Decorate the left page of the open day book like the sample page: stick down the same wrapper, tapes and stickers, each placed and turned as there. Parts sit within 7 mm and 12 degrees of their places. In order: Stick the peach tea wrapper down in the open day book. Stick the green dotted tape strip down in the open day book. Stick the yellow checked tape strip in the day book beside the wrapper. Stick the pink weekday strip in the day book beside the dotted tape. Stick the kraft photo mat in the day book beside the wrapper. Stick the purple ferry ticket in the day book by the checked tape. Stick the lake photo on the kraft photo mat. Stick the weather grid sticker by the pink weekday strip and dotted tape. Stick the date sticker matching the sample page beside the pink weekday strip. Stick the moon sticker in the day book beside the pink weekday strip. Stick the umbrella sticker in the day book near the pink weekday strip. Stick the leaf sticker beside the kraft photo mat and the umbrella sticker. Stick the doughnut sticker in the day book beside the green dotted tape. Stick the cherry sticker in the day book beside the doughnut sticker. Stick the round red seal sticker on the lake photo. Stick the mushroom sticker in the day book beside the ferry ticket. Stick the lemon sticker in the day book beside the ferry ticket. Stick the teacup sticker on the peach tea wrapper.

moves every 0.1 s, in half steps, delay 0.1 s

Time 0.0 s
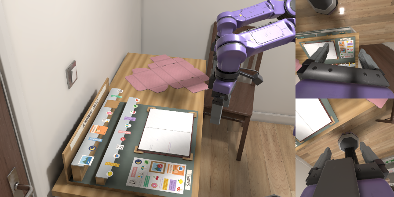C533 R583666564500600500546500589094e660607599 L559645451500600500454500411094e634591490

hold
Le505494489
Le513486471
Le523480455
Le520482456
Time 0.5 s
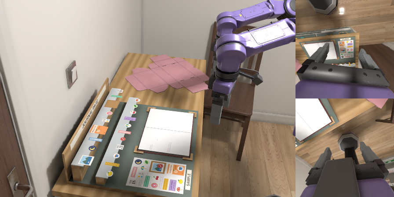C533 R583666564500600500546500589094e660607599 L559645451500600500454500411094e634590489

hold
hold
hold
hold
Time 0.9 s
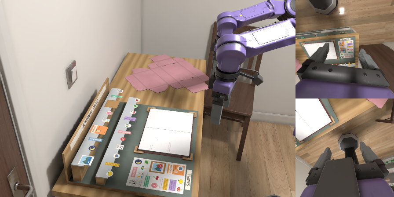C533 R584666564500600500546500589094e660607599 L559645451500600500454500411094e637588483

B500500493
B500500478
B500500459
R503500505 L500498506 B500500443
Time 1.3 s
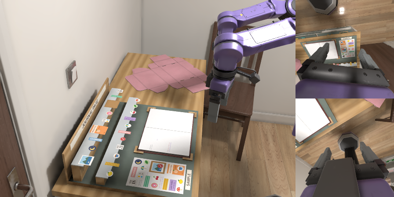C533 R585666567500600500549500587094e661607600 L557646455500600500451500413094e636588484

B500500434
R503500505 B500500430
B500500432
L501500498 B500500440
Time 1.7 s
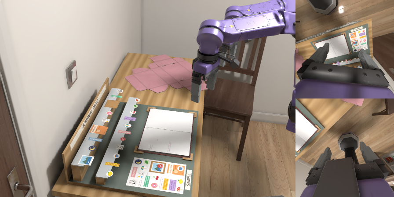C533 R598666587500600500564500577094e678607604 L549645482500600500436500423094e633588495

B500500453
B500500470
L499500496 B502500488
R497500495 B511500499
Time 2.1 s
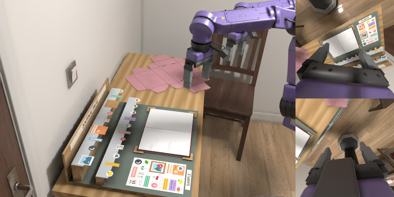C533 R608666598500600500573500568094e691607606 L547645500500600500427500432094e631588504

B526500502
R493502502 B542500501
B553500500
L492504512 B558500500
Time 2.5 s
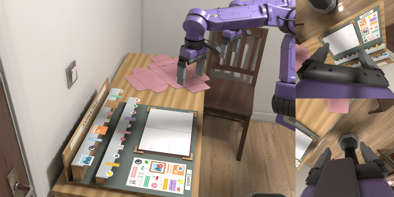C533 R600665605499600501573500569094e685607612 L540645506499600500427500431094e625588510

B557500499
B551500499
B539500500
B523500500
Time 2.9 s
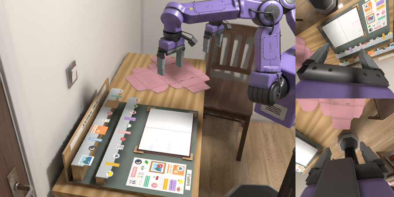C533 R584667623500600500573500568094e669607629 L523646524500600500427500432094e609588527

B508500502
B500500510
B499500524
R502498494 L502500494 B500500539
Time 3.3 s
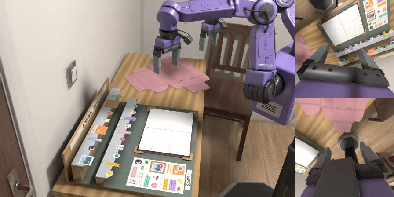C533 R581666624500600500572500570094e665608633 L522645524500600500428500430094e605588531

R494502498 B500500552
L494504500 B500500562
L501500496 B500500570
B500500576
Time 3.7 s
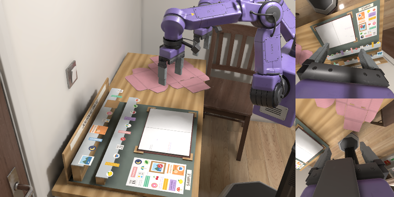C533 R568666610500600500560500580094e652607632 L525646502500600500440500420094e607588522

R503498497 B500500579
L501500498 B500500580
B500500579
B500500575
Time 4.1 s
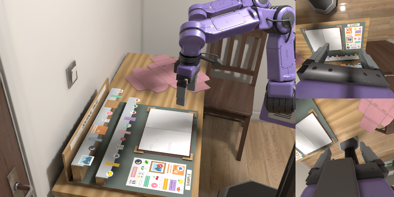C533 R555666585500600500541500591094e632607626 L537645471500600500459500409094e612588509

B500500569
L502498501 B500500559
B500500549
L499498504 B500500536
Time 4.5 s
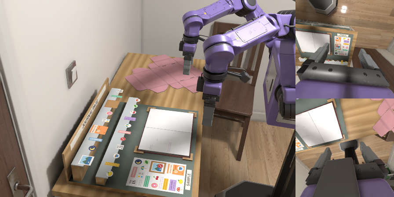C533 R548666563500600500523500597094e615607617 L552645447500600500477500403094e619588499

R499500504 B500500523
R499500504 L498500506
R500500506
R501500504
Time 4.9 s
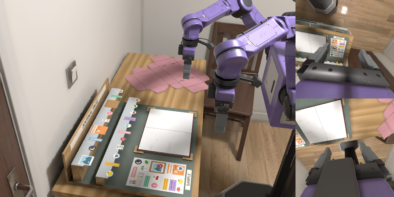C533 R547666556500600500518500598094e609607613 L557645441500600500482500402094e622588495

L499498502
hold
hold
hold
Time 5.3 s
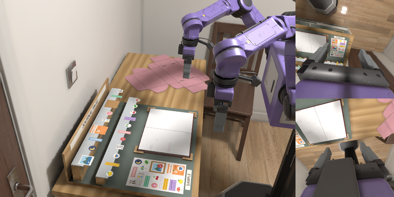C533 R547666557500600500518500598094e609607613 L557645442500600500482500402094e621588495

hold
hold
R500496500 L500494500
R500486500e500486500 L500486500e500486500
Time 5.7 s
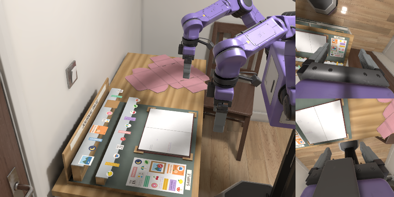C533 R547666557500600500518500598094e609607613 L557645442500600500482500402094e621588495

R500476500e500476500 L500478500e500476500
R500478500e499476502 L502480501e499476502
L502490501
hold
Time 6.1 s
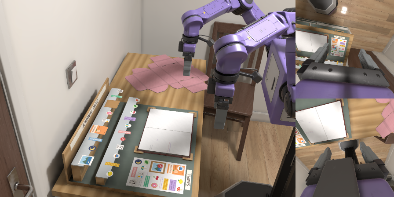C533 R547663557500600500518500598094e609604613 L557642442500600500482500402094e621585495

R500500500
hold
hold
hold
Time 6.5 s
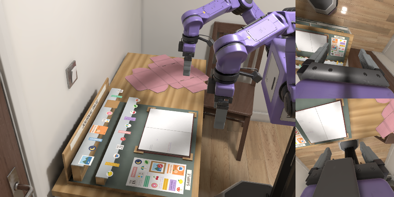C533 R547663557500600500518500598094e609604613 L556642442500600500482500402094e621585495

L499500502
L492506504500498500500
L483518507503496499500e490500491
L471532514504492499500e484502484
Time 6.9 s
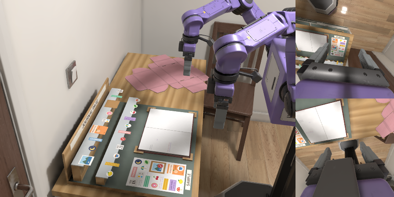C533 R547663557500600500518500598094e609604613 L556643442500600500483500402094e621585495

L457548522506488500500e478502476
L444564533506484500500e468506473
L434580544509480499500e460508467
L426594556513476498500e454512460
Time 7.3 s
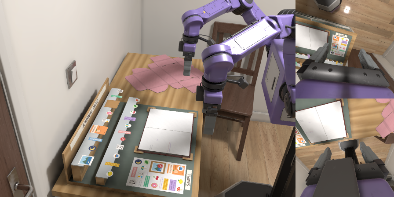C533 R547663557500600500518500598094e609604613 L548652446500600503490504401094e617585492

L421606572517470499500e447516454
L418614590521466500500e445520449
L419618607525460501500e443526442
L419618626531454501500e440534437
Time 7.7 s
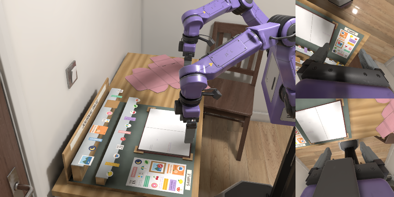C533 R547663557500600500518500598094e609604613 L534671460500599514509514401094e608588484

L422612643538446499500e440542431
L423600658545438497500e439550427
L425580667552430495500e443556421
L424554671559424491500e446564418
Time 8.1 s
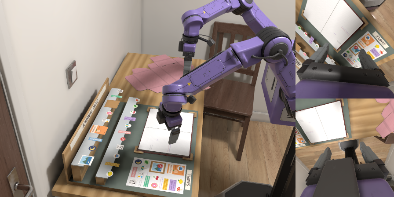C533 R547663557500600500518500598094e609604613 L520691485494593535541535416094e597595473

L423522667567418487500e451570416
L425500659573414481500e456578419
L437490654575416475500e459584429
L455494650573424466500e457592445
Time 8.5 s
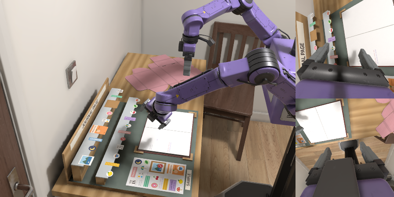C533 R547663557500600500518500598094e609604613 L506696515477575562577553464094e587607459

L472496644571430461500e457598455
L477494627570434457500e461602463
L476484604569432452500e469604465
L472474575570432449500e477602466
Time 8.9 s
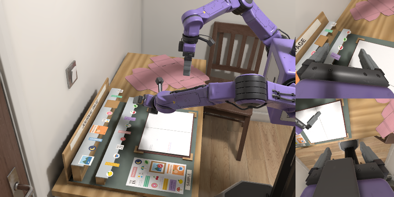C533 R547663557500600500518500598094e609604613 L500695540461552576591535522094e580623452

L469464551571430447500
L468460528569430446500
L467460504567430446500e502588467
L463460478567432446500e505584472
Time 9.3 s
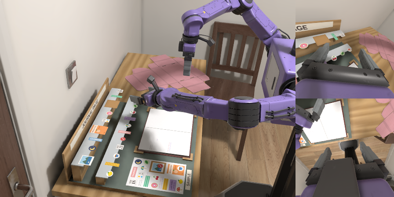C533 R547663557500600500518500598094e609604613 L495689548443536574575487565094e576640447

L461464456567432447500e511576470
Re501502498 L460470435564434449500e516574469
L464478420559436451500e519566472
L466482408556438455500e523560472
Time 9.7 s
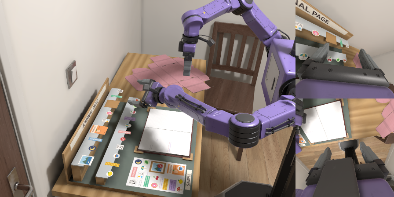C533 R547663557500600500518500598094e609604613 L488683540425531559533440573094e578654441

L472488401553440458500e525552472
L478494397549442463500e524546476
L482496396544446466500e527538475
L489500400541450471500e526532477
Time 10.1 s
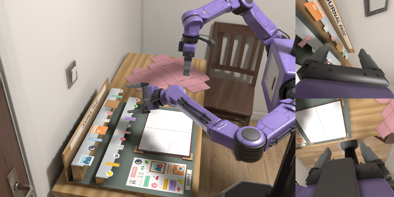C533 R547663557500600500518500598094e609604613 L483681522415535540489416552094e583664436

L493500408536454473500e523524480
L498502418532460479500e519522485
L501502429527466481500e519520485
L504504440521470486500e516516488
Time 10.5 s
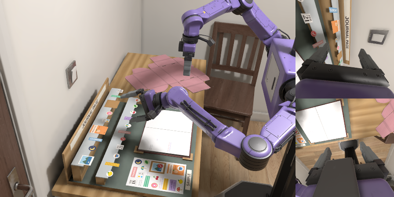C533 R547663557500600500518500598094e609604613 L482681506413542524464410526094e587669432

L503502451516476488500e511508491
L503502463513482492500e508506494
L503500478508490494500e506504495
hold
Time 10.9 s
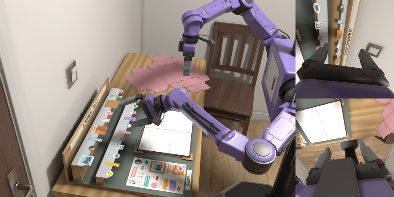C533 R547663557500600500518500598094e609604613 L483682497413546517455411510094e590671430

L501500496
hold
L500498500
hold
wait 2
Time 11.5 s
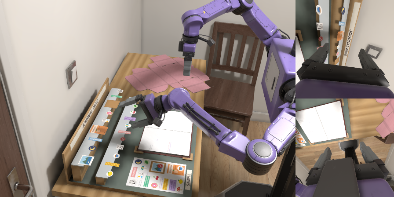C533 R547663557500600500518500598094e609604613 L483682496413547516454412509094e590671430

L484526503501498504460
L465554506502498507460
L438588510503500511460
L423598512502500513472
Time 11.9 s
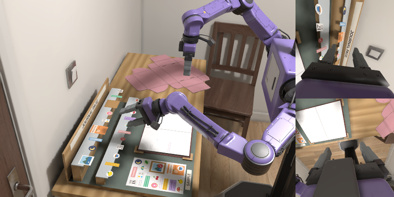C533 R547663557500600500518500598094e609604613 L479687497412545516456411509054e589673431

L422592514503500511500
L431568512501500509500
L438540512
L445522510
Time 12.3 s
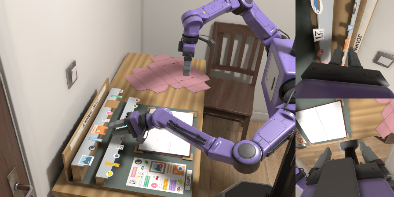C533 R547663557500600500518500598094e609604613 L466702499409539517462408508026e585681441

L453506508
L467500506
L480494504
hold
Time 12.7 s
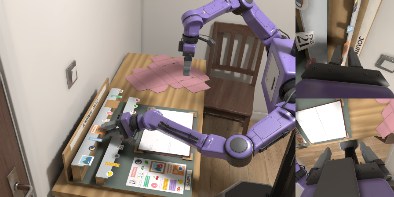C533 R547663557500600500518500598094e609604613 L458704501409538517462408508026e580682448

hold
hold
hold
L500500500500500500474
hold
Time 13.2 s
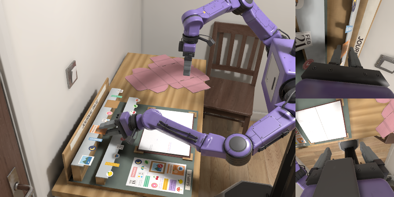C533 R547663557500600500518500598094e609604613 L457704501409538517463408508026e580681449

hold
hold
L500496500
L497488501
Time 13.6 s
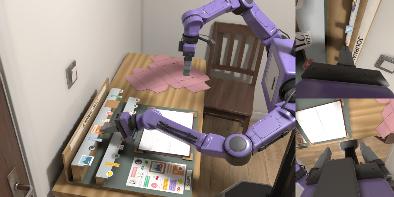C533 R547663557500600500518500598094e609604613 L457704501409538517463408508000e580681449

L493476502
L487468502
L499460504
L525450508
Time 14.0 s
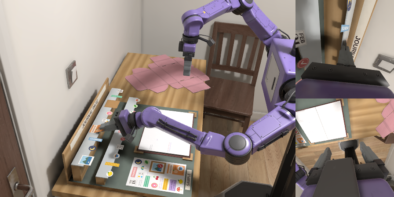C533 R547663557500600500518500598094e609604613 L456700501409538517463408508000e579680450

L562446511500500494500
L600456515497500484500
L626476518495500475500e532478439
L638492520494500471500
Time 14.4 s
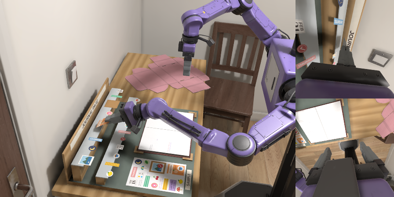C533 R547663557500600500518500598094e609604613 L465692503410541516459409508000e581676443

L640504523495500469500
L640512523495500469500
L642518521495500469500
L642524521495500469500
